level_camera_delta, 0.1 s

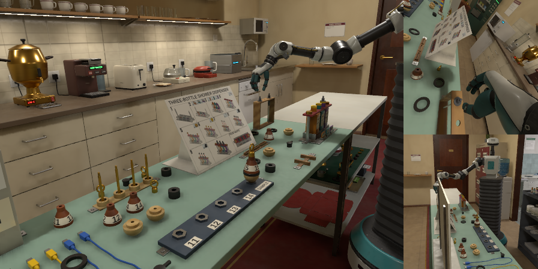R 304 240 1595, -4 100 -1, -93 -4 -37, 29, tips 15 25 125, 24 68 125, 6 69 125, -10 41 65, -21 39 59. Base. Camera 459, -1 29 96, 100 3 0

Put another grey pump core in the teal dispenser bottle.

R500521498500500500501t500500500i500500500m500500500r500500500l500501499
